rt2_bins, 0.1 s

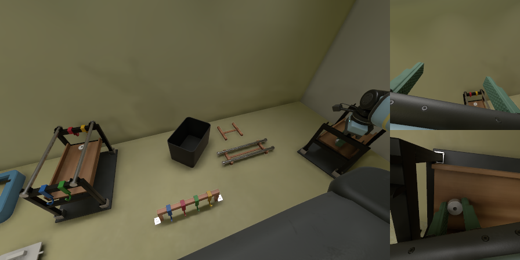R 365 -774 134, 0 0 -100, 52 -85 0, 25. L 405 402 618, 99 -12 -7, -14 -92 -37, 110. Base. Head -20 44. Camera 159 -28 638, 68 -25 -70, -34 -94 0

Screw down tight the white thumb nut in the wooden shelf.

0 128 128 128 128 128 85 254 128 128 128 128 128 128 0 128 128 128 128 128
